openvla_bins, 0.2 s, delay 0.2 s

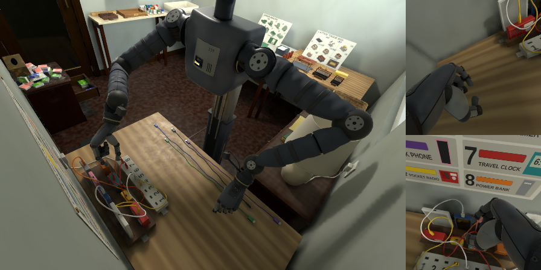R -337 94 708, 24 90 37, -80 40 -45, 14, tips 15 26 124, 15 68 126, 6 43 72, -10 40 65, -22 40 59. L 64 276 765, -25 63 74, 54 -54 64, 13, tips 17 -27 107, 18 -66 108, 6 -43 74, -10 -40 66, -21 -39 60. Base. Camera 856, 12 -68 -72

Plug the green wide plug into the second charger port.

151 122 139 131 157 125 38 128 128 128 128 128 128 128 128 128 128 128 128 128 128 128 152 137 133 123 140 132 34 128 128 128 128 128 128 128 128 128 128 128 128 128 128 128 128 128 128
